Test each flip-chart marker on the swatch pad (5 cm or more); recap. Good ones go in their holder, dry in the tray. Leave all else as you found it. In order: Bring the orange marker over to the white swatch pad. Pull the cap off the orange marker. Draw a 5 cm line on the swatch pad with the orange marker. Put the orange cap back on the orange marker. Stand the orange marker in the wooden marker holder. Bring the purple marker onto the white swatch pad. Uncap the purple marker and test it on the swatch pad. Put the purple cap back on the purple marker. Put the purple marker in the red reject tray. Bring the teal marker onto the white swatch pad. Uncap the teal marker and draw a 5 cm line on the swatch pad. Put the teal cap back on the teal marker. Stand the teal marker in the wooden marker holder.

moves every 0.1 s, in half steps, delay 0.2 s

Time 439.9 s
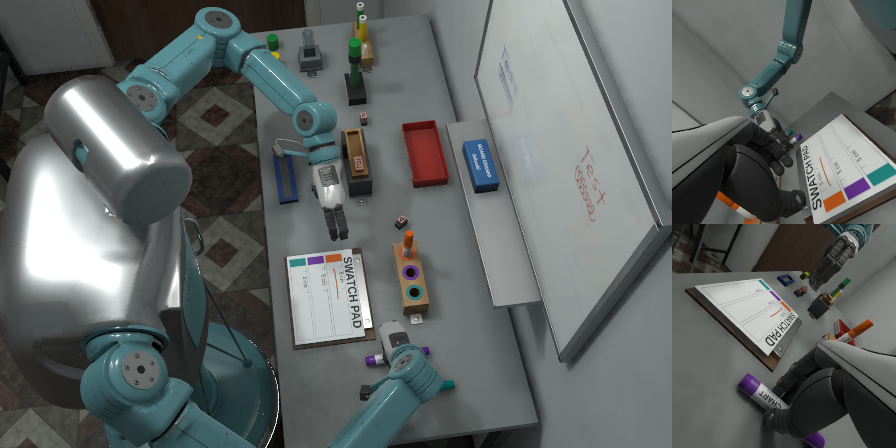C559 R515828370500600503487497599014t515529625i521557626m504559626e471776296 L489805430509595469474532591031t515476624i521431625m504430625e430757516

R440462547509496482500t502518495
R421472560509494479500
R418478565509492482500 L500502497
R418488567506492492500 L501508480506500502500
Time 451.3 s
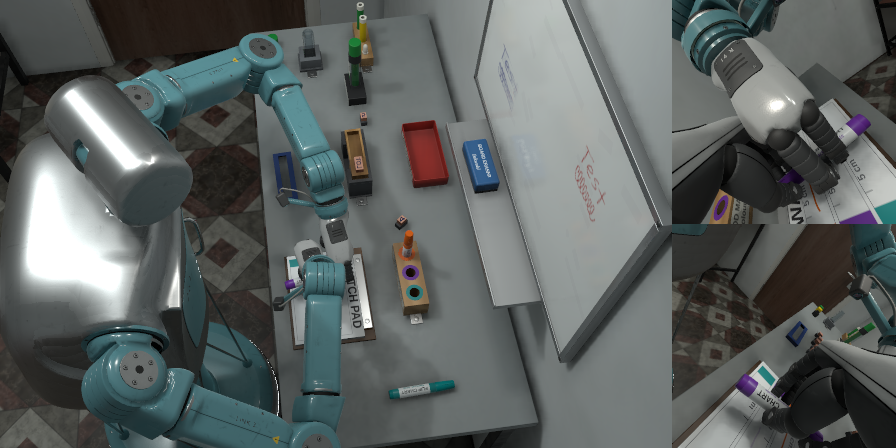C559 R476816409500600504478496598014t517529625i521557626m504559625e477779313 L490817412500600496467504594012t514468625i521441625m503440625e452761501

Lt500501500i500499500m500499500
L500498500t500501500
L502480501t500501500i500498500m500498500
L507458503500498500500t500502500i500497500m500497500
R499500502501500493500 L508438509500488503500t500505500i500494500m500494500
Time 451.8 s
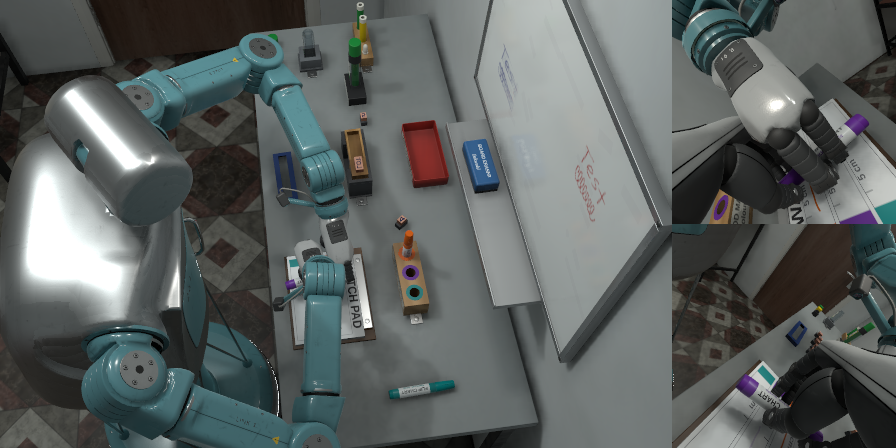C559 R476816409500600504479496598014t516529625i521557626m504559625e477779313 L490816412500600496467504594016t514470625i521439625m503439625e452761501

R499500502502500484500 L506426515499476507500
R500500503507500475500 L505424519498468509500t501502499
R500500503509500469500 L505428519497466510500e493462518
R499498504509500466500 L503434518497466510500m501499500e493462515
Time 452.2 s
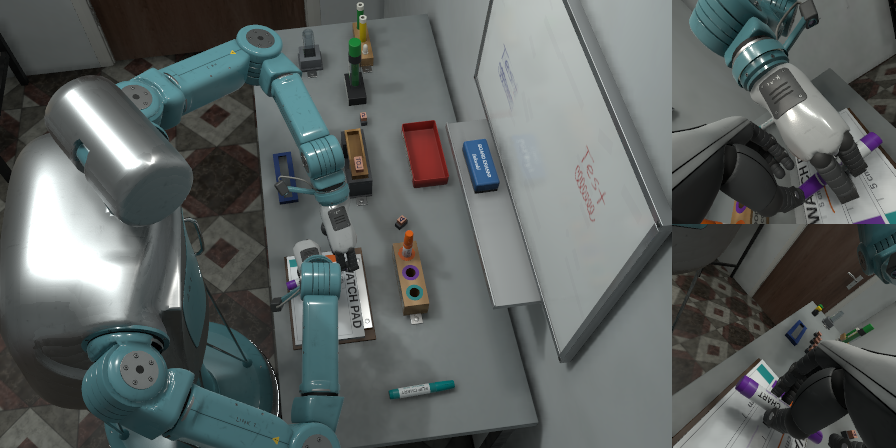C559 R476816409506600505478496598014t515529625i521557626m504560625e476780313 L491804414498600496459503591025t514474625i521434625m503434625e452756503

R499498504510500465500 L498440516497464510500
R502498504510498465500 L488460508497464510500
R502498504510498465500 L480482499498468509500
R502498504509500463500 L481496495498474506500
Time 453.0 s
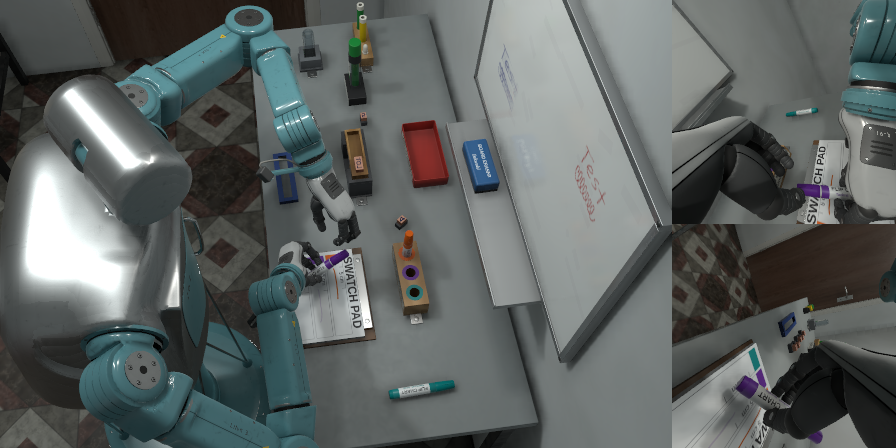C559 R478815411553583518475495597014t515529625i521557626m504560625e469787309 L487788417489599489423499563026t515474624i521433625m504432625e450748507

R503498505509498463500
R503496505509498463500
R502496504510500465500t502519494
R502500504510500465500
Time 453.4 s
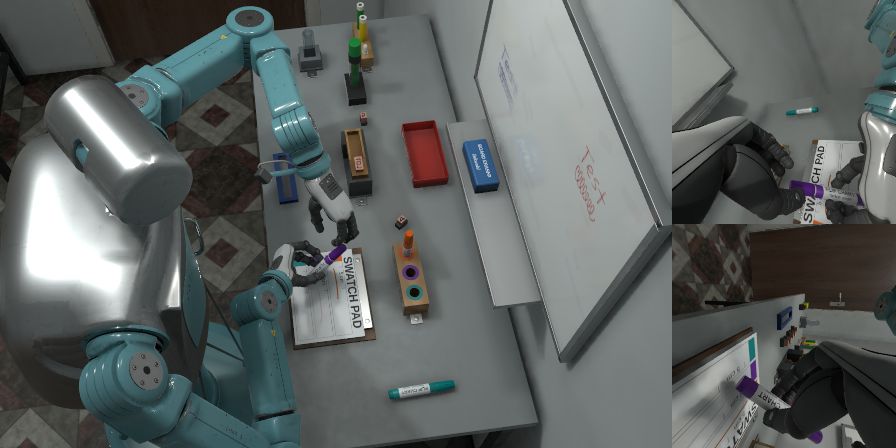C559 R480814412572565524473494596014t515529625i521557626m504560625e463791307 L487788417489599489422498562026t515474624i521433625m504432625e450748507

R503502505509500463500
R506502505509500463500
R503502505510500465500
R505504504510498465500
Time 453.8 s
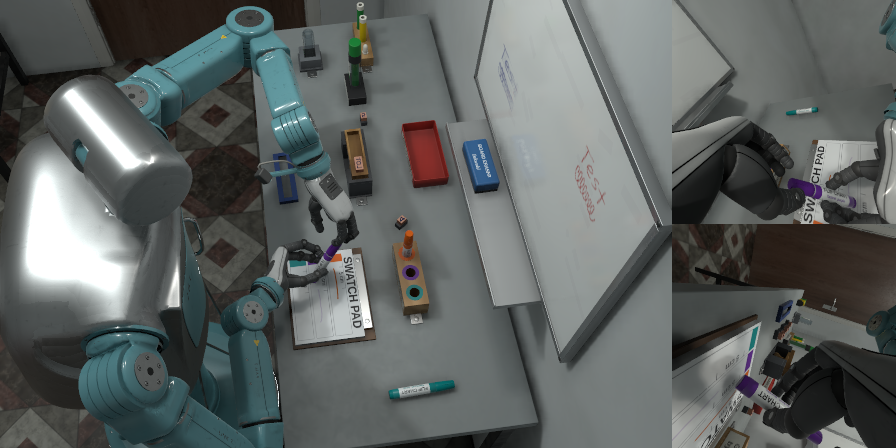C559 R481813413586542528471495596014t516529625i521557626m504560625e455796306 L487788417489599489422498562026t515474624i521433625m504432625e450748507

R505504504509498469500e470516496
R503512502506500479500
R500516503503500490500
R500512500
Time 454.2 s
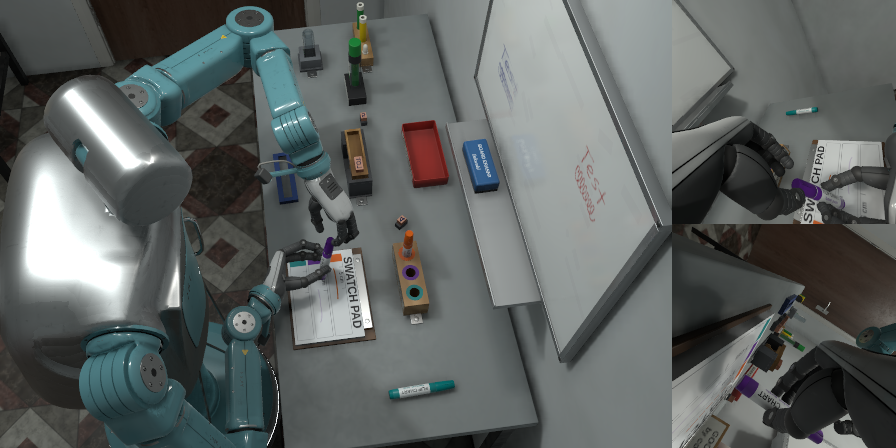C559 R482812414593517531469495595014t516529625i521557626m504560625e447801305 L487788417489599489422498562026t515474624i521433625m504432625e450748507

hold
hold
hold
L500504503t500496500i500504500m500505500
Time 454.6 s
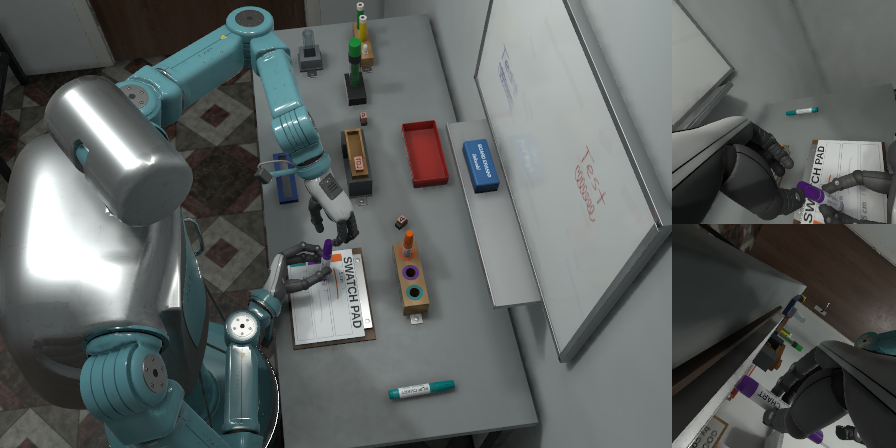C559 R482815415594513531469496595014t516529625i521557626m504560625e445802305 L487788417489599489422498562026t515474624i521433625m504432625e450748507

L499510504t500490500i500510500m500511500
L499514504t501497500i500501500m500501500
L497512500t501489497i500507498m500503499
L498512499t500499500i500503500m500504500
L498514499t500499501i500503501m500504501
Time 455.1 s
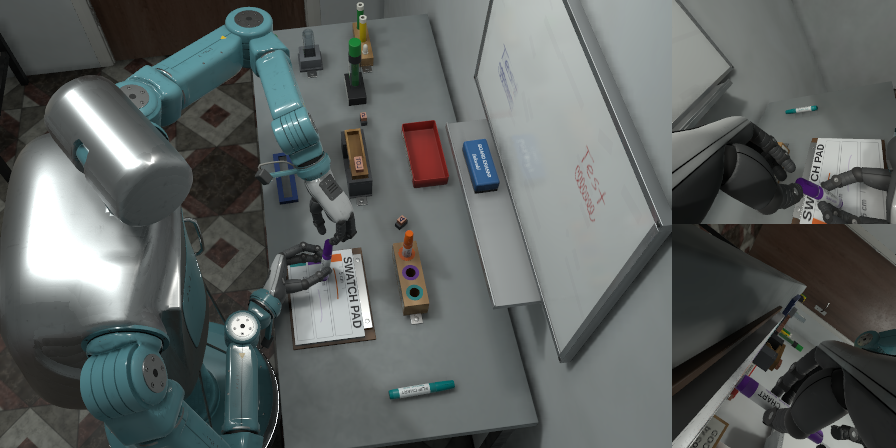C559 R482815415594513531469496595014t516529625i521557626m504560625e445802305 L487790417489599489422498562013t515467624i521439625m504439625e449749507

L498518499t499501502i500502501m500504501
L497520498t500498501
L496522499t501492498i500507498m500504499
L496526502t500498500i500501500m500500499
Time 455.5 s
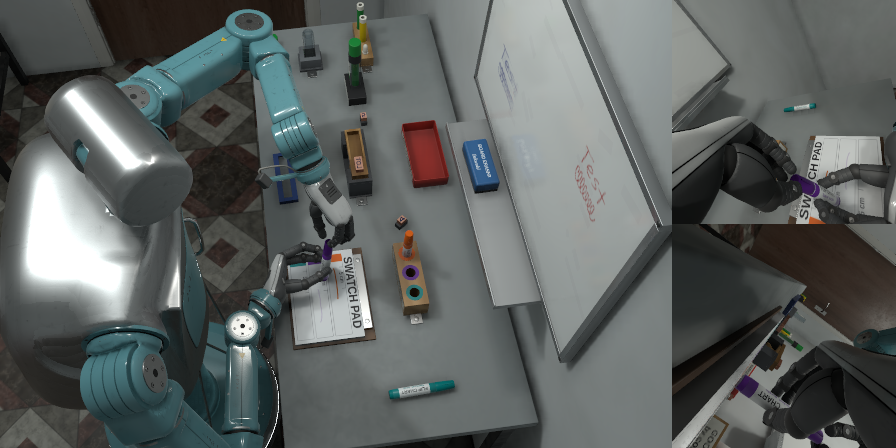C559 R482815415594513531469496595014t516529625i521557626m504560625e445802305 L486793417489599489422498562009t515466624i521442626m504442626e449751507

L495530503499502502500
L495534503i500499500
L496528502t500496499m500500501
L497508500
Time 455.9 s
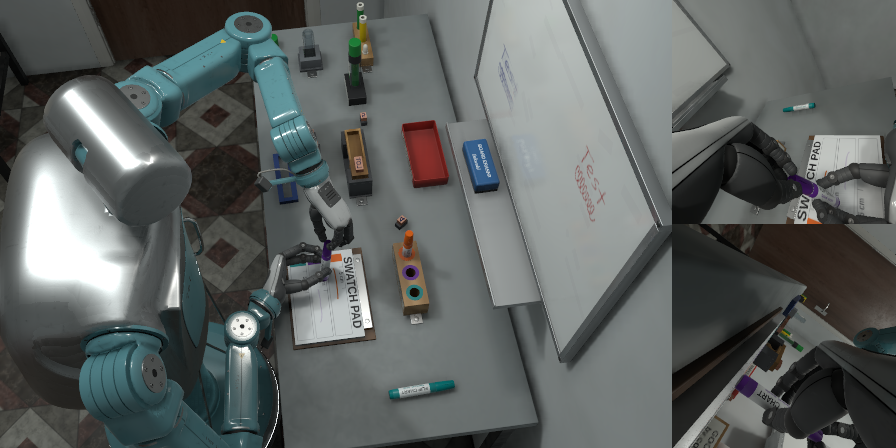C559 R482815415594513531469496595014t516530625i521557626m504560625e445802305 L486795417489599487422500563009t515466625i521442626m504443625e448753507

L500490500t500495498i500504499
L503474500t500494498e508478499
L504454498503498500500i500505499m500502499
L507442498t501493499i499506499m500503499
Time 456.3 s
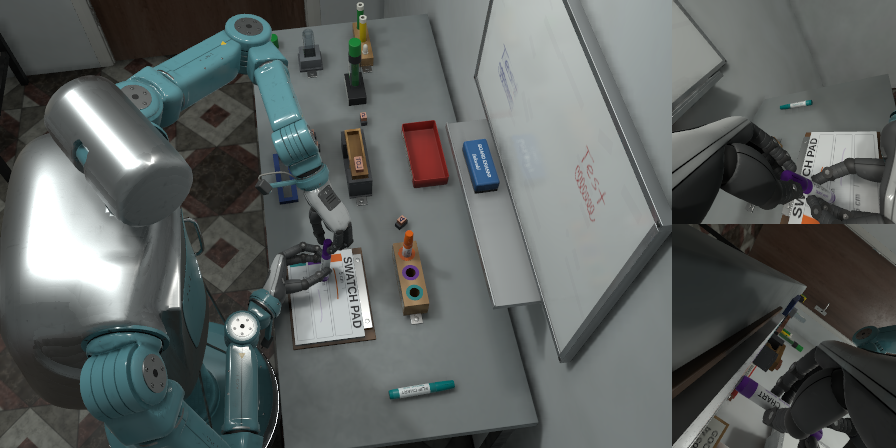C559 R482815415594513531469496595014t516530625i521557626m504560625e445802305 L486797417489599488422499563010t515466625i521440626m504442626e448754507

L504458498t501493499
Lt500500501i499500500m500501500
Lt500503501i500498500m500499500
Lm500499500
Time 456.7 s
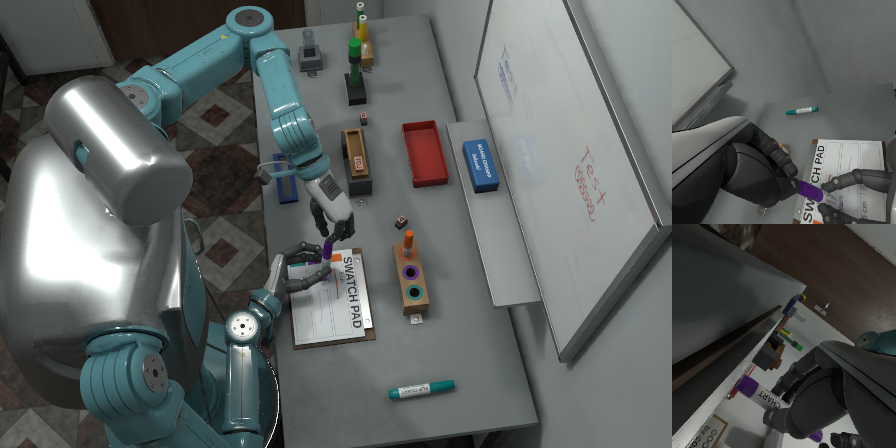C559 R482814415594512531469495595014t516530625i521557626m504560625e445802305 L487788417489599489422498562000t515460624i521445625m504444625e450748507

Lt500504500i501497500m500498500
L500504503t500508500i500492500m500493500
L499510504497502500500t500512500i500488500m500489500
L499512502
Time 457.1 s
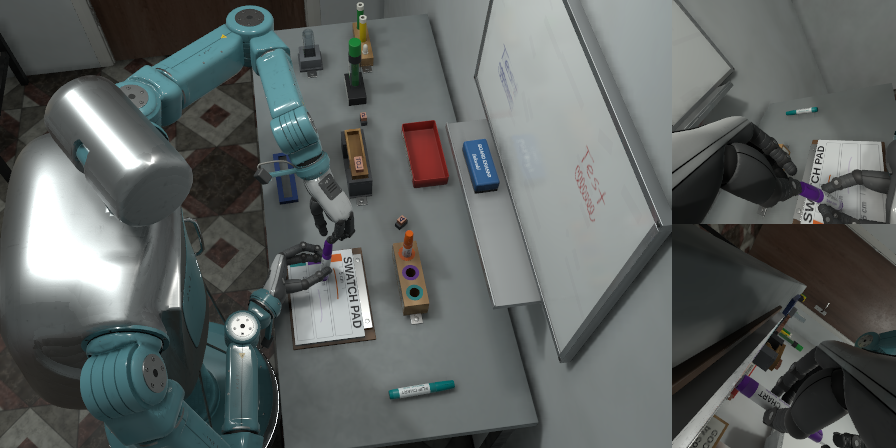C559 R482815415594513531469496595014t516530625i521557626m504560625e445802305 L486788417489599489422498562006t515464625i521443625m504442625e450748507

L498514499
L498516499
L498518499
L497520498
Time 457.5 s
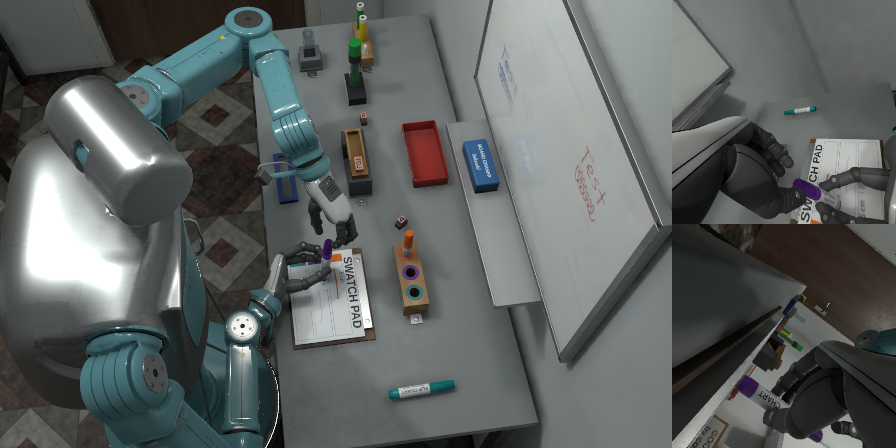C559 R482815415594513531469496595014t516530625i521557626m504560625e445802305 L486791417489599488422499563027t515474625i521432625m504432625e449749508

L495522496
L497522498
L497522498
L498518499
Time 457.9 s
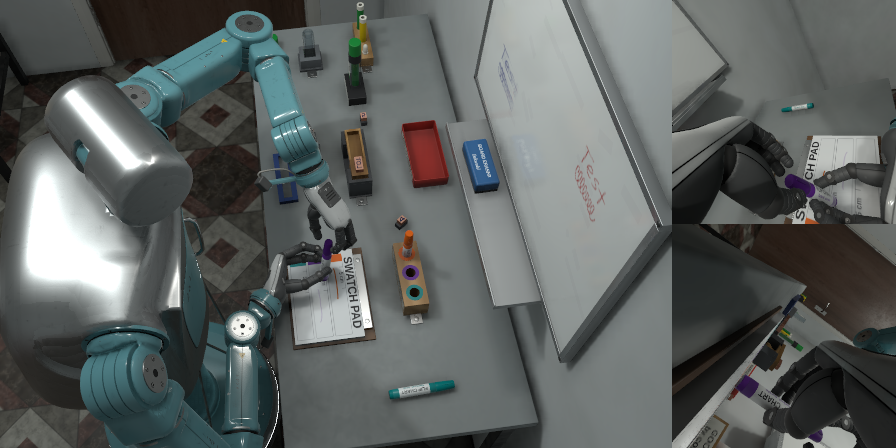C559 R482815415594513531469496595014t516530625i521557626m504560625e445802305 L486795416489599488422499563028t515475625i521431625m504432625e449752507

L498512499
hold
hold
hold
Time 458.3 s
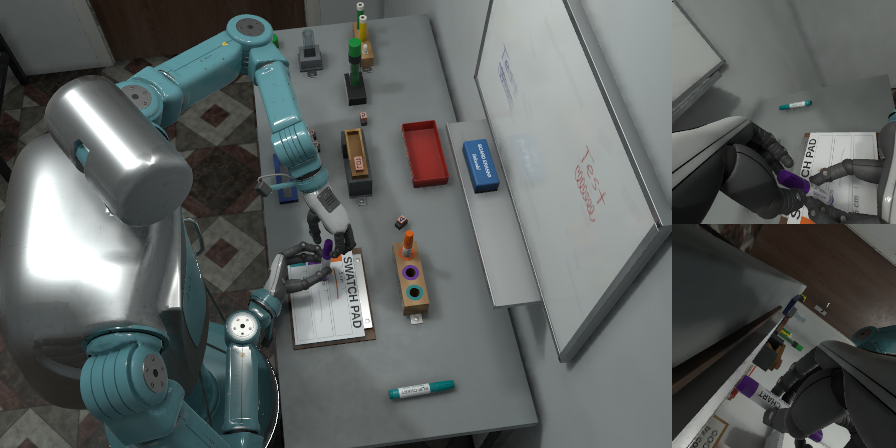C559 R482815415594513531469496595014t516530625i521557626m504560625e445802305 L485798416489599488422499563028t515475625i521431625m504432625e448754507

L500502500t500494500i500504500m500505500
hold
Lt500494500i500504500m500505500
Lt500495500i500504500m500505500
Lt500495500i500504500m500505500
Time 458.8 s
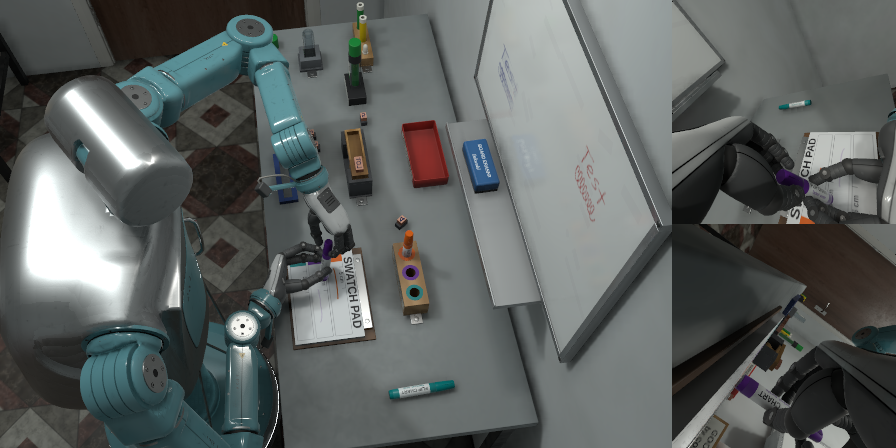C559 R482815415594513531469496595014t516530625i521557626m504560625e445802305 L485799416489599488422499563020t515470625i521435625m504436625e448754507

Lt500495500i500504500m500505500
Lt500500499i500504500m500500499
L500498500t500500499i500504500m500500499
Li500503500
L500496500t500492498i500502499m500504499
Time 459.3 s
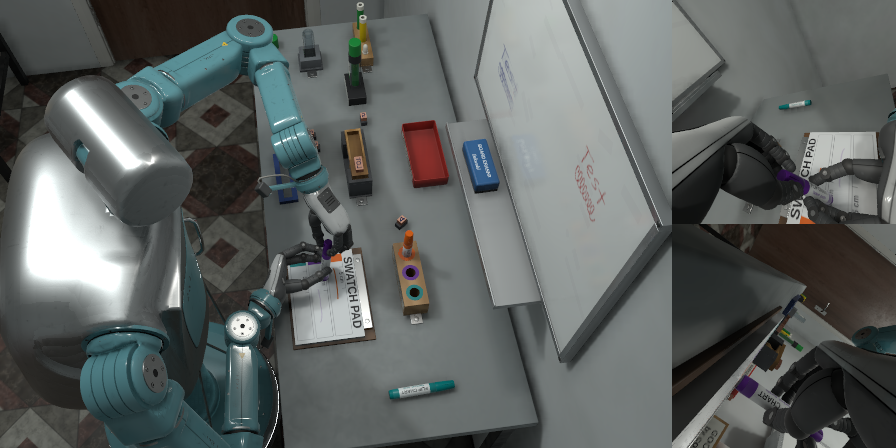C559 R482815415594513531469496595014t516530625i521557626m504560625e445802305 L485799416489599488422499563012t515467625i521440625m504440626e448754507

L500496500t501486497i500505498m500506499
L500494500t500490498i500503499m500504499
Li500504498m500505498
Lt500490497i499505498
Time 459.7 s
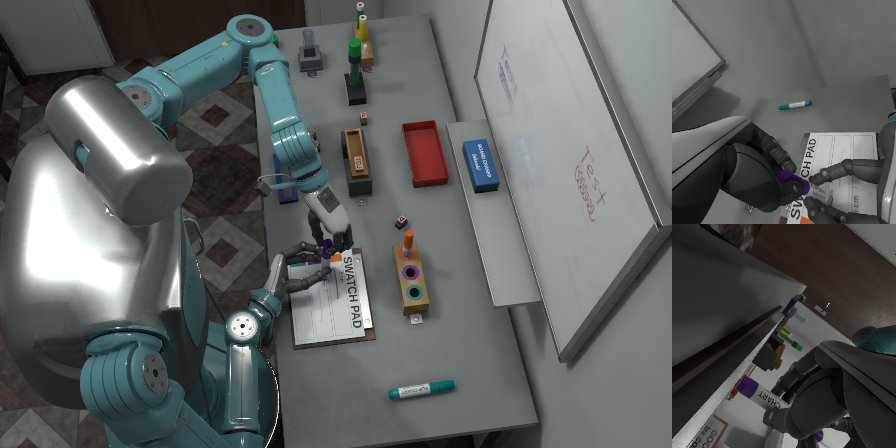C559 R482814415594513531469496595014t516530625i521557626m504560625e445802305 L485798416489599488422499563010t516465624i521441625m504440626e448754507

Lt501488496i499506497m501506497
Lt501486496i499507498m501507497
Lt501489497i500505499m501505498
L500500500t500497499i500502500m500502500
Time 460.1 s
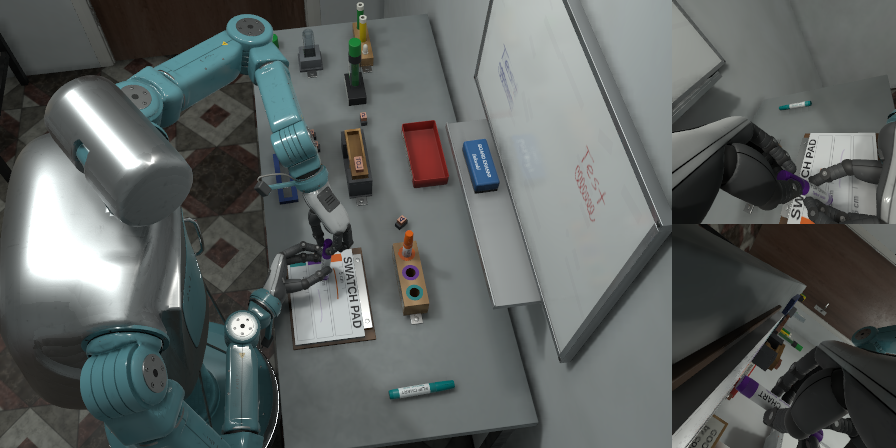C559 R482814415594512531469495595014t515530625i521557626m504560625e445802305 L485798416489599488422499563009t515465624i521441625m504440626e448754507

L500502500t500501500i500499500m499500500
Lt500502500i500498500m499499500
L502496501t500502500i500498500m500498500
Rt503519494 L502486501t500502500i500497500m500497500
L503476502t500506500i500494500m500494500
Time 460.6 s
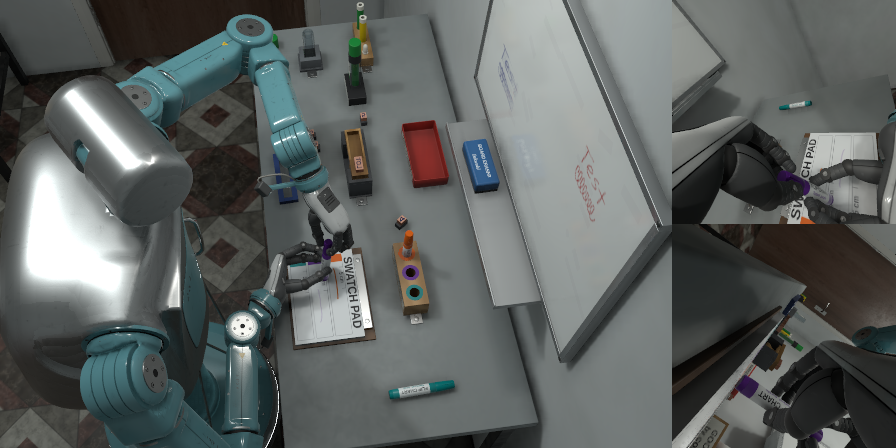C559 R482815415594513531469496595014t516530625i521557626m504560625e445802305 L485798416489599488422499563013t515467625i521440625m503438626e448754507

L505468504t500506500m500495499
L503464505m501497499
L503468505
L503474502i500499500
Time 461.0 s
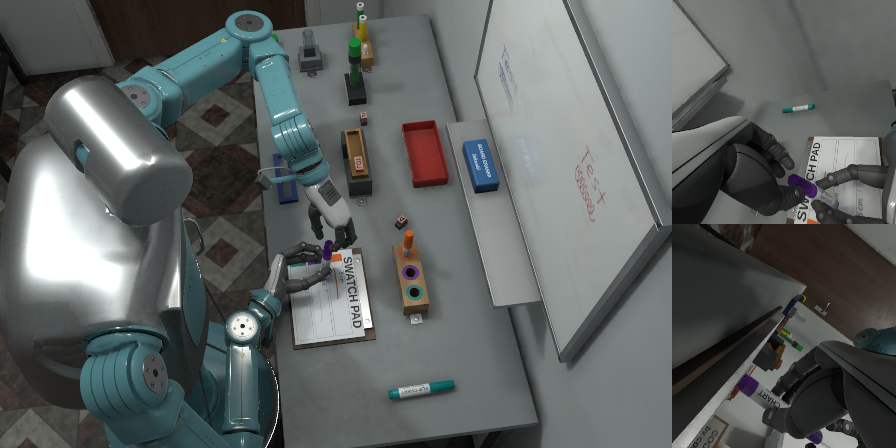C559 R482815415594513531469496595014t517530625i521557626m504560625e445802305 L486792417489599488422499563024t515472625i521434625m503433626e449751507

L502486501
hold
hold
hold
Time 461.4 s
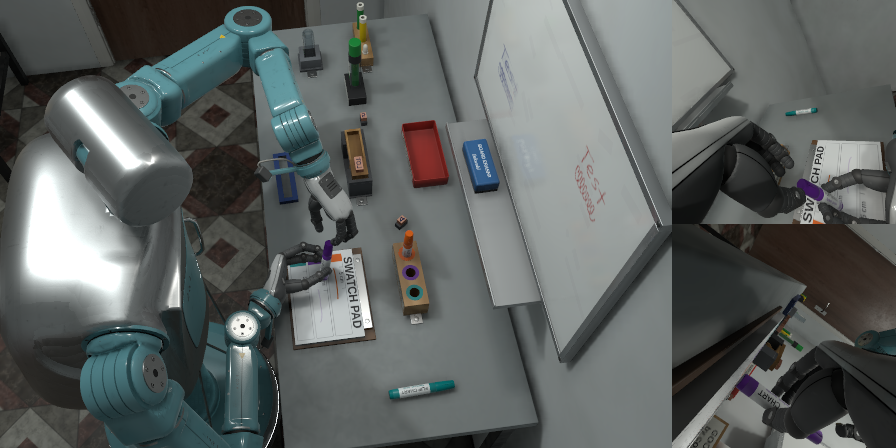C559 R482815415594513531469496595014t517530625i521557626m504560625e445802305 L486788417489599488422499563026t515473625i521433625m504433625e449749508

R500490500499502504500 Lt500504500i500496500m500496500
R500480497496502512500
R498484493494500523500
R496492492492500532500
R496496492493502535500
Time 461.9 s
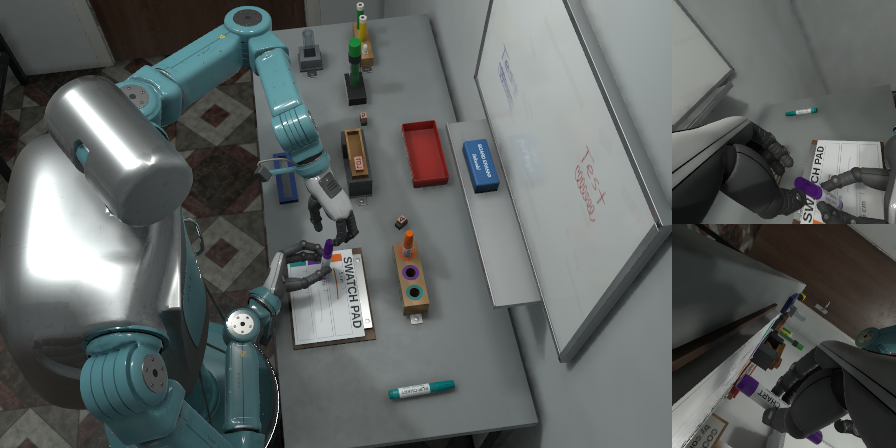C559 R482813414594517530470495595014t517530625i521557626m504560625e447801305 L486788417489599488422499563031t515476625i521430625m504430625e449749508

R497498490491502537500
R499500489491502537500
R497500490491502537500
R496502492491502537500
